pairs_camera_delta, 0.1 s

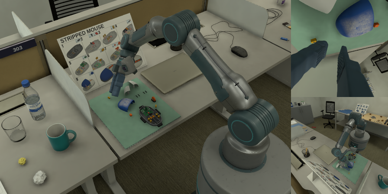R -146 -16 1354, -30 95 10, 39 22 -89, 26. Base. Camera 981, -3 -73 -69

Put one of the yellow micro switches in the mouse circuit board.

position x=-22 y=+1 z=+16 rotation rx=-0.9 ry=-14.8 rz=+1.5 | base forward=+0 left=+0 turn_left=+0.0
